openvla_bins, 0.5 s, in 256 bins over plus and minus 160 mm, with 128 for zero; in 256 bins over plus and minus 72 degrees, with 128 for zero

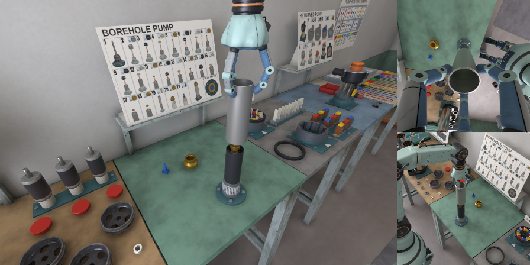R 98 -107 455, 3 83 56, 33 52 -79, 51, tips 0 -34 146, 31 17 147, -28 17 146. Base. Camera 1336, -3 -84 -55

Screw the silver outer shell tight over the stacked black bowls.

127 152 143 128 128 128 65 128 128 128 128 128 128 128 128 128 128 128 128
